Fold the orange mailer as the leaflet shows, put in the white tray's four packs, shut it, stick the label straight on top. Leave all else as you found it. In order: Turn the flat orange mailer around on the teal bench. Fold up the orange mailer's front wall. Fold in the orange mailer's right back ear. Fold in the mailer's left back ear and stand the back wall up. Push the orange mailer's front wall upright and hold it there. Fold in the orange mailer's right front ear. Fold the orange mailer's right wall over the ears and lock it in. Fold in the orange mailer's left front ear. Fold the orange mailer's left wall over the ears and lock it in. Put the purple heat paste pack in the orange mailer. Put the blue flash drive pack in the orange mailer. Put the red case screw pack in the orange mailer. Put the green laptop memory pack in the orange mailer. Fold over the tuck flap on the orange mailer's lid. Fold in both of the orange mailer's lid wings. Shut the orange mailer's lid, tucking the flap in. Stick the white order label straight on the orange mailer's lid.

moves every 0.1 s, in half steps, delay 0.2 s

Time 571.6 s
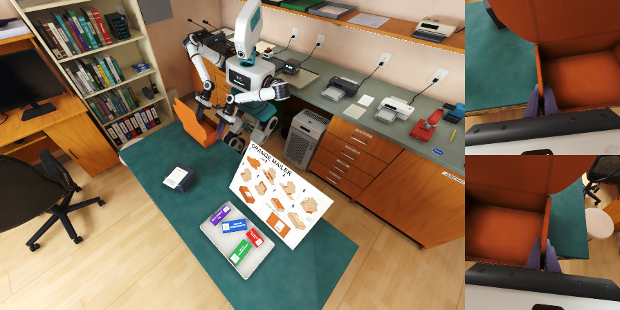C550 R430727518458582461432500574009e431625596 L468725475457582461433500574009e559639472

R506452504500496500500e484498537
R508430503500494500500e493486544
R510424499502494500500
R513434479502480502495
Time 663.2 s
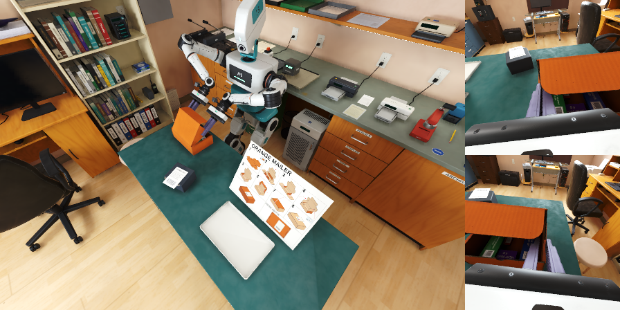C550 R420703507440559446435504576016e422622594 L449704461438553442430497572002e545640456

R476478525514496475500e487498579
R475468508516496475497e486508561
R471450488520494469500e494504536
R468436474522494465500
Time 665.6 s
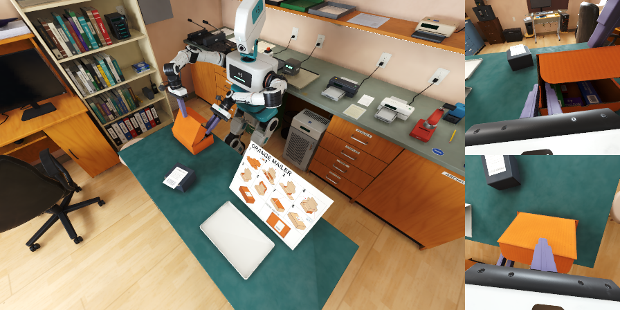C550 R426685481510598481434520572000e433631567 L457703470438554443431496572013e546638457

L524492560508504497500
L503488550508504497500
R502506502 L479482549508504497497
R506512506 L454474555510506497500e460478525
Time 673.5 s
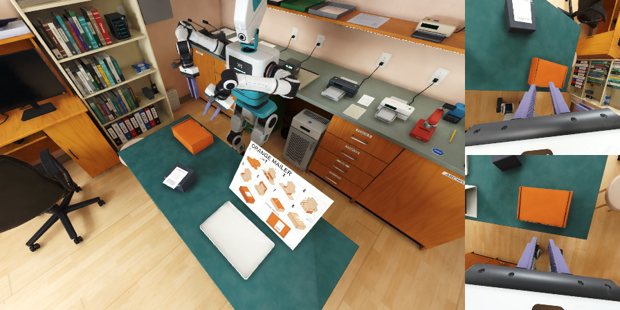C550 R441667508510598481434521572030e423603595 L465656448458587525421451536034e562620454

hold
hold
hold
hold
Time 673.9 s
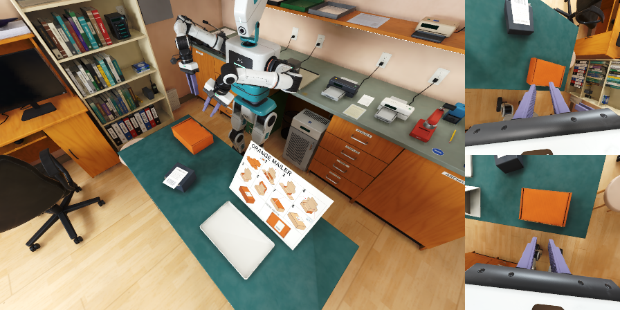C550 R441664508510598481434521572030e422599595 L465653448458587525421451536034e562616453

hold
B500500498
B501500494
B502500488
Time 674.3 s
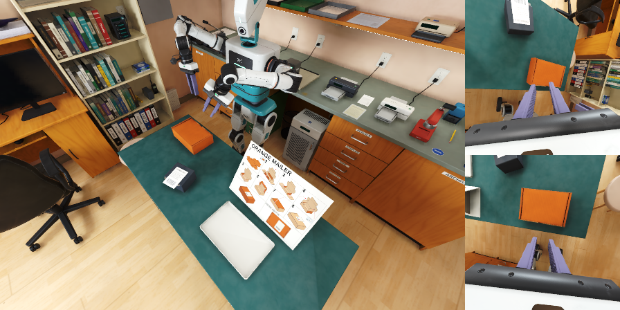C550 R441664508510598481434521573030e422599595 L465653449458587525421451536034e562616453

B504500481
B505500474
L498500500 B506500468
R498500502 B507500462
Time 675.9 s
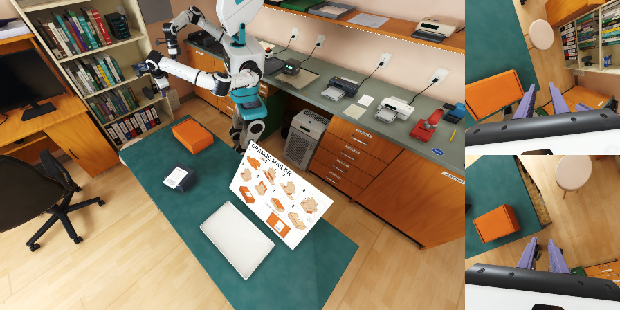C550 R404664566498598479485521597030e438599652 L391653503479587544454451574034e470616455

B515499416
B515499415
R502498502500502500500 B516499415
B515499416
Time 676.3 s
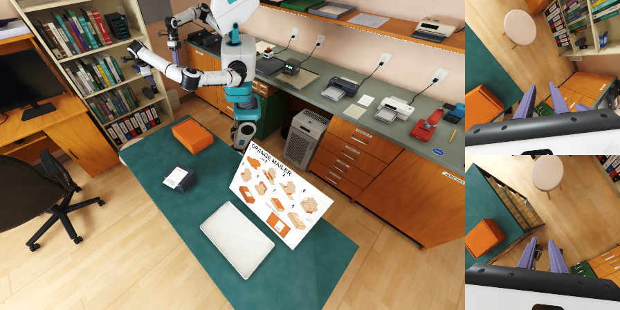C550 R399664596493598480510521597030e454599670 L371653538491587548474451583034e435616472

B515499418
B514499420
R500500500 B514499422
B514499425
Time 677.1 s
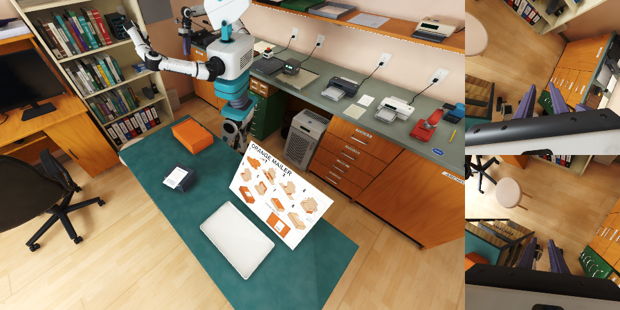C550 R412664651484598485555521581030e494599691 L360653613514587547515451586034e386616524

L500500498 B510500446
B509500451
B508500457
B507500463
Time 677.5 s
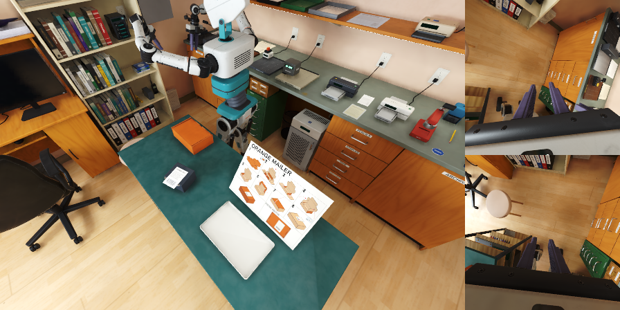C550 R422664669482598489568521570030e510599694 L365653640522587544530451582034e376616546

B506500468
R498500498500498500500 L498500498 B504499475
B503500481
B502500488
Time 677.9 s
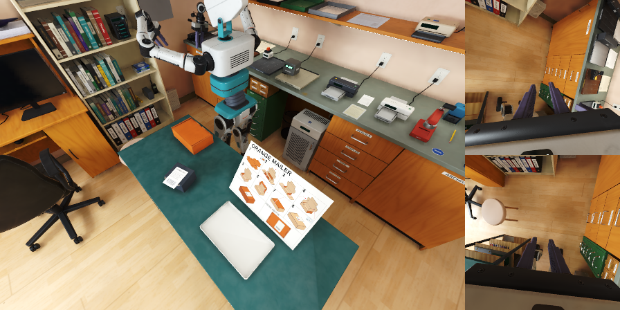C550 R431664679481598491575521563030e519599694 L370653657527587541539451578034e371616561

L498500498
B497500500
B489500502
B480500504
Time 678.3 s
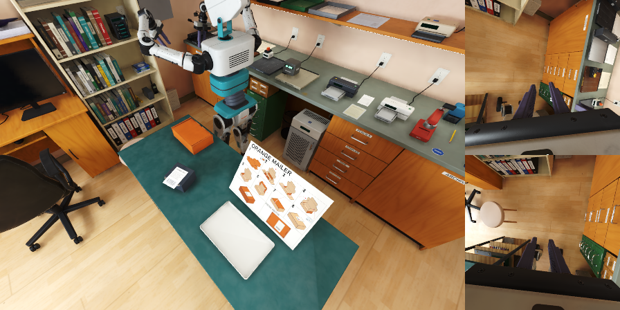C550 R433664681480598491577521561030e521600694 L372653661528587541541451577034e371616563

B471500506
B463500508
R500498498 B455499509
B448499511
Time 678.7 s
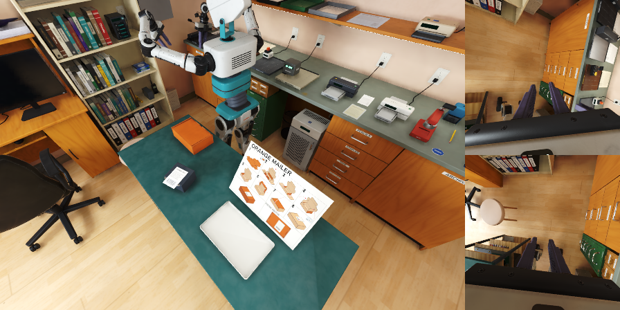C550 R438664673481598491576521562030e527600685 L377653651527587541540451577034e378617552

B443499512
B438500513
B435500513
B432499514
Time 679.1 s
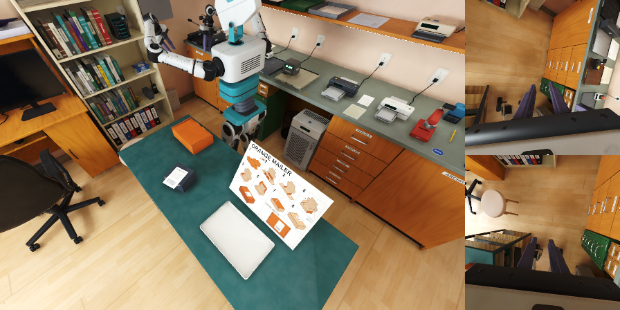C550 R452664650481598490573521565030e539599668 L392653626526587542537451579034e396617529

B431499515
B431499515
B432499514
B434499514
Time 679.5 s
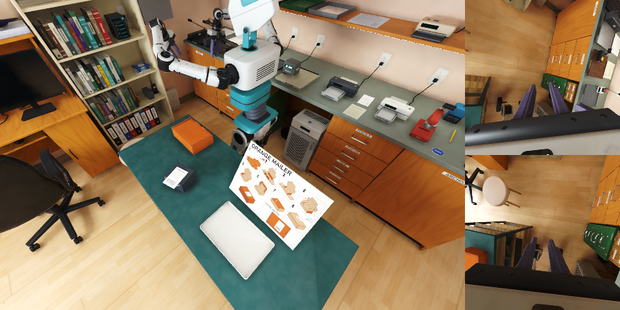C550 R466664628481598489571521568030e555599647 L407653602524587543534451580034e418617502

B438499513
B443499512
B449500511
B455500509
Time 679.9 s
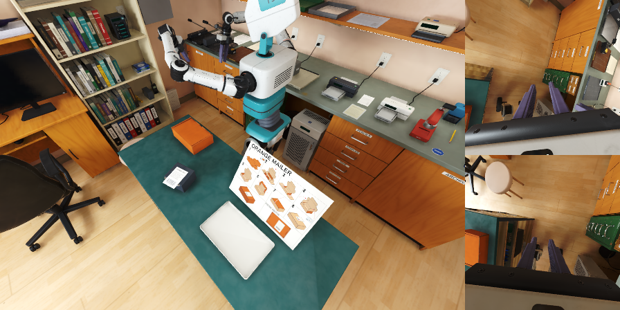C550 R483663605482598489568521570030e570599628 L425653577522587544531451581034e439617478

B462500508
B471500506
B479500504
B488500503
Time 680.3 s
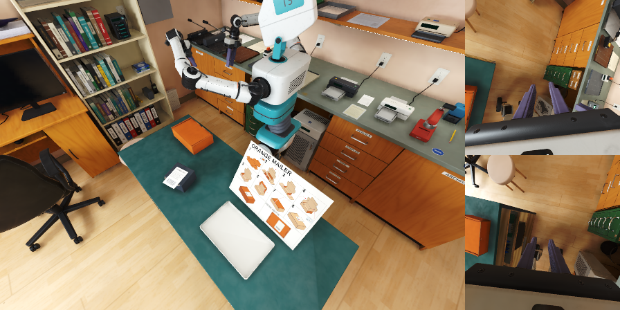C550 R495663590482598488566521572030e580599617 L438653559521587545528451582034e452617463

B498500504
B508500513
B517500528
R496502500 L496502500 B525501544
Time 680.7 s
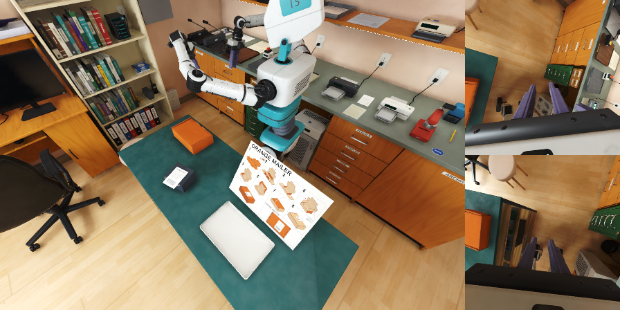C550 R496663587482598488565521573030e579599616 L440653556520587545527451583034e454617460

L496502496 B532502556
R496502498 B537502565
B540502568
L500500500 B539502567
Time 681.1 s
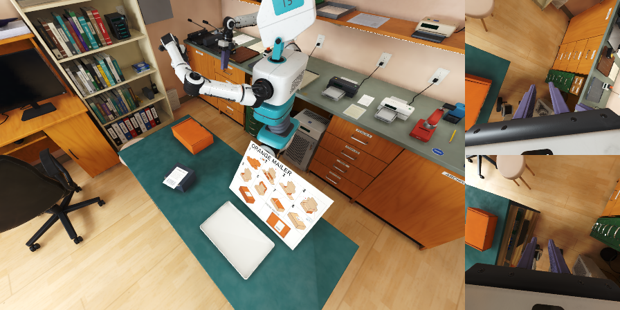C550 R475663582484598485554521582030e550599622 L423653543513587547515451586034e452617448

B535502561
B529502551
B521501537
L502498502 B511500521
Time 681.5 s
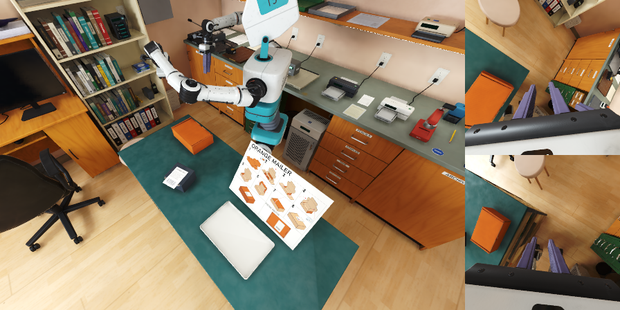C550 R447664570488598483537521591030e515599624 L404653522504587549498451587034e451617435

R504498502
L504498504
hold
hold
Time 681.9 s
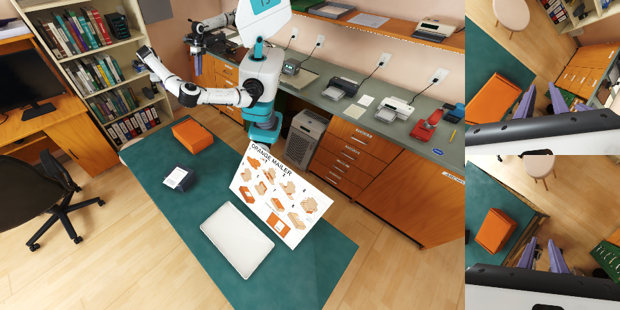C550 R441664566488598482532521592030e508599624 L400653515502587549494451587034e451617433

hold
hold
hold
L499506478504500502500
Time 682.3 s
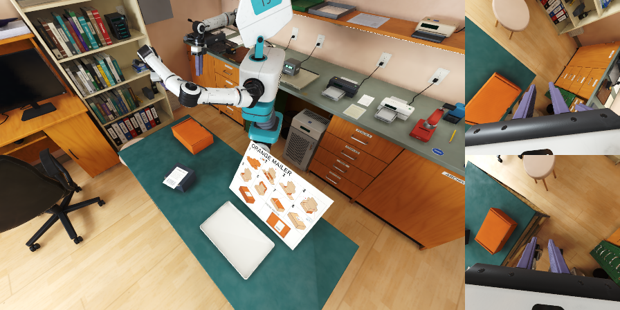C550 R441664566488598482532521592030e509599624 L400653516502587549494451587034e451617433

L497512454510502505500
L493518425518504507500
L492520407521504509500
L493524397521504509500
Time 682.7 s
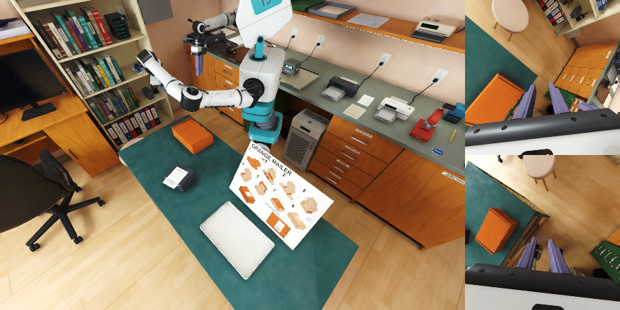C550 R441664566488598482532521592030e509599624 L400655506499583555497445583034e455621423

L493524399521504509500
L493526399521504509500
L493526399521504511500
L493524397521504511500
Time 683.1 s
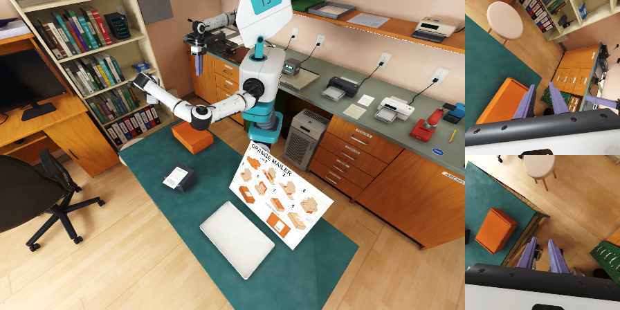C550 R441664566488598482532521592030e509600624 L398661484495573568504432573034e466632406

L493524397521504509500
L491526399521504509500
L491526399521506509500
L493526399521506511500
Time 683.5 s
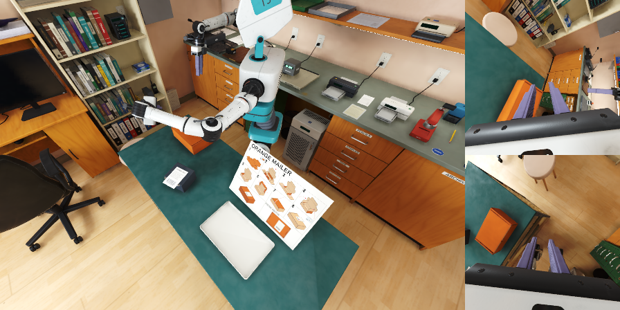C550 R441664566488598482532521592030e509600624 L396666462492560580512421561034e475638399

L497528400521502511500
L501530400519496511500
L507532400515488511500
L513536401513476511500
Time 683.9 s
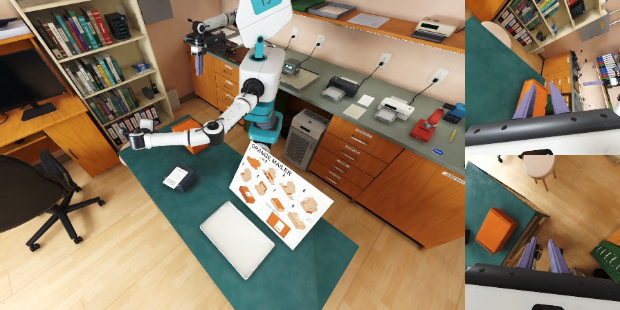C550 R441664566488598482532521592030e509599624 L396673437486544589520413546034e477641398

L516540401511468511500
L522542401509464511500
L522542403507462511500
L522542403509462513500
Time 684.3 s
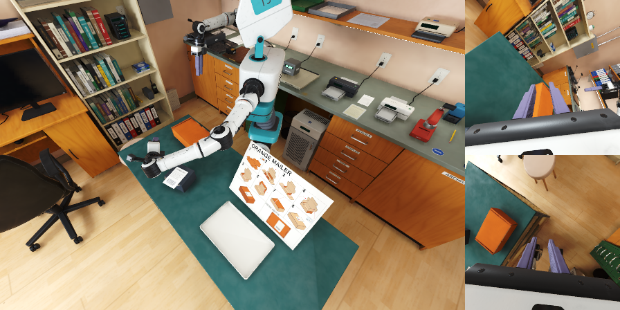C550 R441664566488598482532521592030e509599624 L399680418465535587517411543034e489642391

Re500500500 L522542401509464513500e539498487
L523544399509464511500
L522542403511464511500
L522542411509466509500
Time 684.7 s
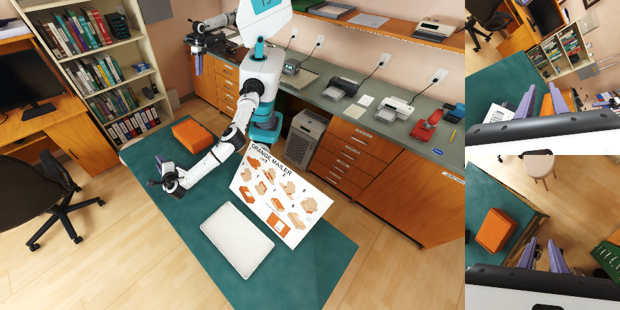C550 R441664566488598482532521592030e509600624 L405691394437523574513409540034e498641388

L517534421507470509500
L512524437505476508500
L507518454504482506500
L504510476502490502500
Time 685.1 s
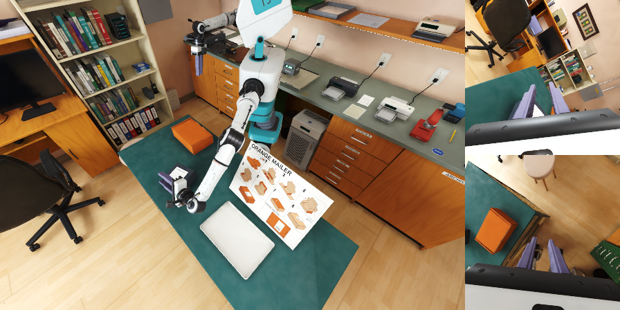C550 R441664566488598482532521592030e509600624 L409697379423516562511408538034e495644389

hold
hold
hold
hold
L500510502
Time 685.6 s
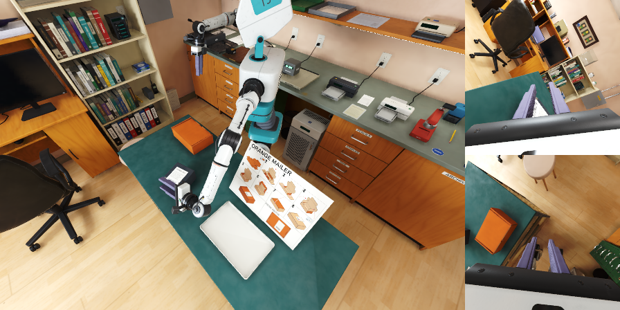C550 R441664566488598482532521592030e509600624 L409698376420515558510408538034e494645390

L500522502
L500536504
L502542504502500500497e479542515
L504540506e489542509
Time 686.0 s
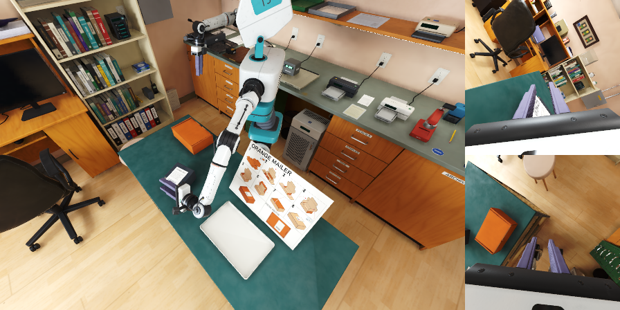C550 R441664566488598482532521592030e509599624 L409703376420515558510408538034e490648391

L508534507
L509520515
L511512521
L511506521
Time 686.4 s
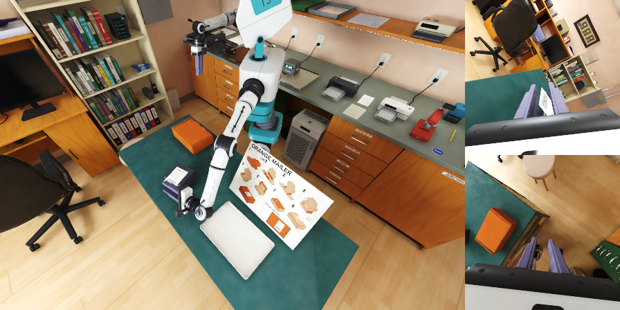C550 R441664566488598482532521592030e509600624 L411710378420514558511408537031e489653393

L511502517
L507500509
hold
hold
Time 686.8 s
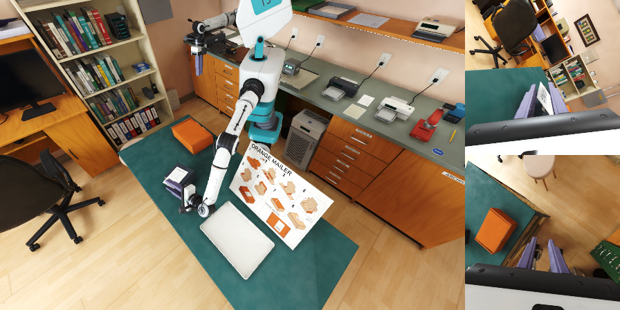C550 R441664566488598482532521592030e509600624 L413710382420514558511408537031e491649391

L500500500500500500469
hold
hold
hold
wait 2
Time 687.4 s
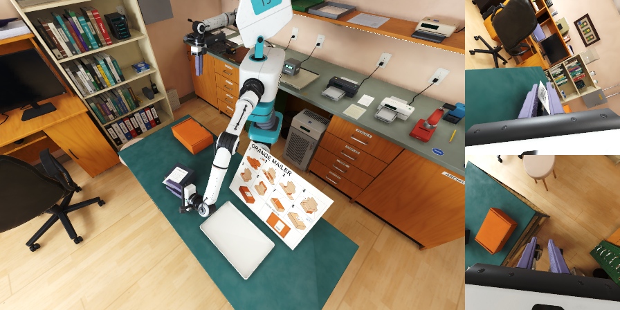C550 R441664566488598482532521592030e509600624 L413710382420514558511408537004e491649391

L498510500498500498500
hold
hold
L498500498
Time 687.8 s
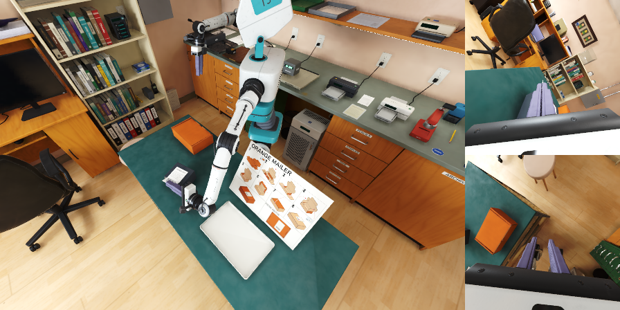C550 R441664566488598482532521592030e509600624 L413709382420512559512407536001e491649391

L496488496
L496470496
L500456498
L502450500
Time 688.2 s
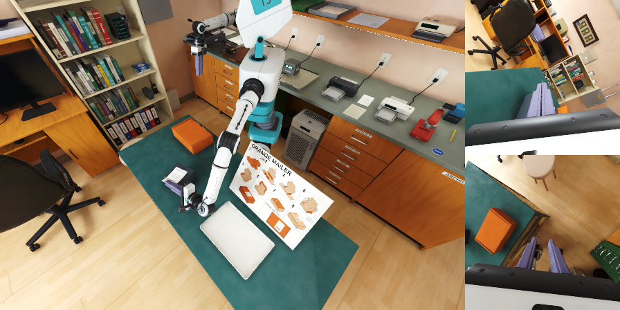C550 R441664566488598482532521592030e509600624 L412706382420514558511408537000e493645390

L502450500
L500452498
L498452498e520468497
L498462498
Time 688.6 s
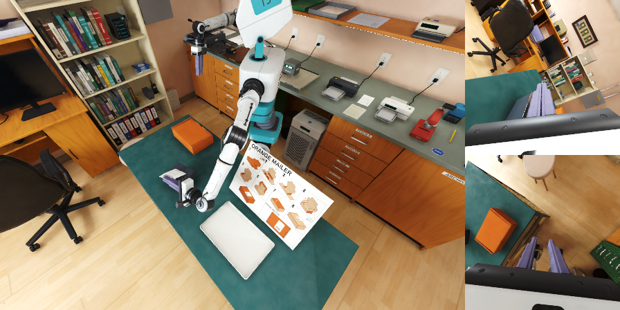C550 R441664566488598482532521592030e509600624 L412695381420514558510408537000e501637387

L500476498
L500490500
hold
hold
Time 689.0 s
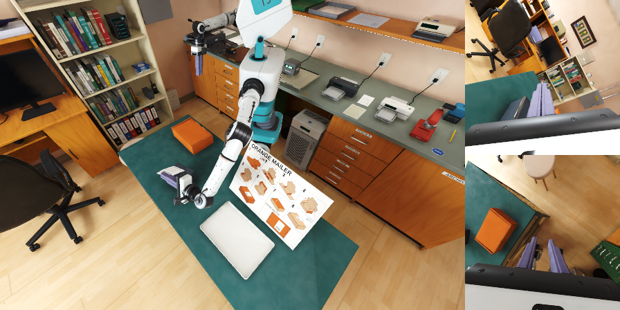C550 R441664566488598482532521592030e509599624 L412690381420514558510408537000e503633387

L498478502
L493454508
L487428515
L478412523
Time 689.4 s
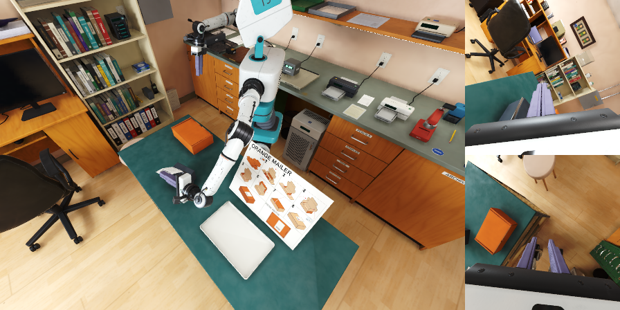C550 R441664566488598482532521592030e509599624 L411685382420514558511408537000e506630387

L472408530
L468416534500498500500
L474436528
L483456519
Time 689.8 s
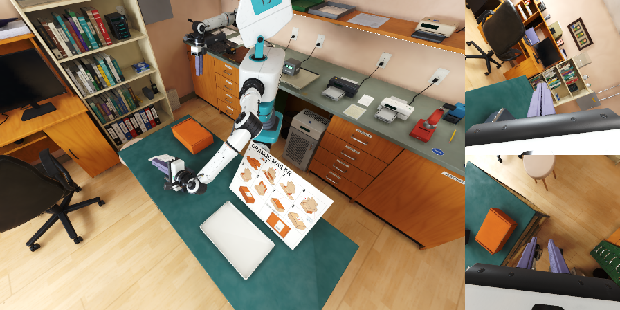C550 R441664566488598482532521592030e509599624 L405664389419515557510408538000e513620388

L491478507
hold
hold
hold
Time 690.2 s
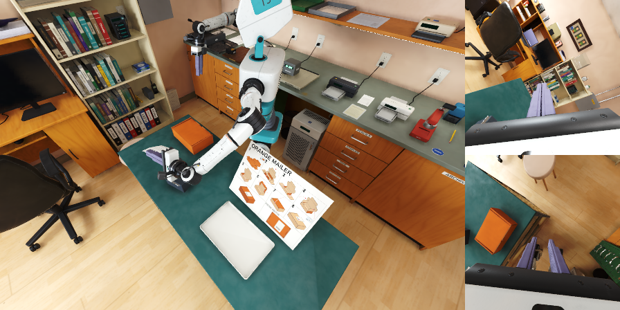C550 R441664566488598482532521592030e509599624 L403660391419515557510408537000e514617389

B500500497
B500500489
B500500476
R500500502 L498500504 B500500464
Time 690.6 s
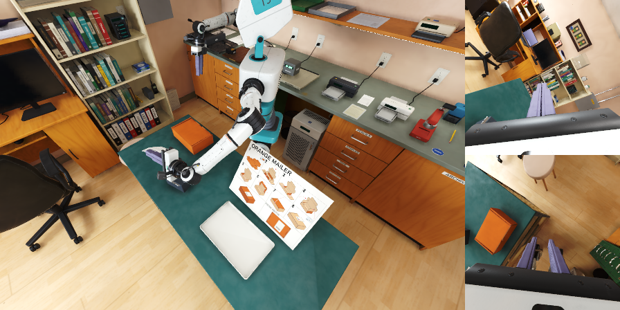C550 R442664567488598482533521592030e510599624 L402660392420514559511408537000e512618389

B500500453
B500500444
R502500502 L498500502 B500500436
B500500429
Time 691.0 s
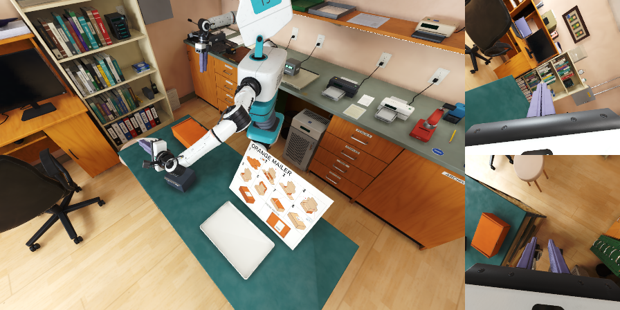C550 R450664581486598484545521587030e525599629 L386660414429514569516408535000e495618395

B500500425
B500500424
B500500424
B500500426
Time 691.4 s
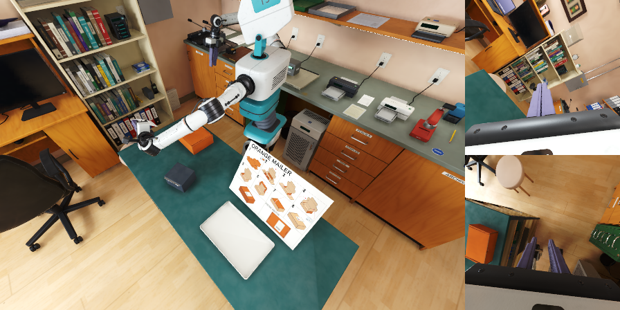C550 R467664602482598487564521574030e551599631 L367660453446514583523408531000e470618410

B500500430
B500500437
B500500445
L500500498 B500500454
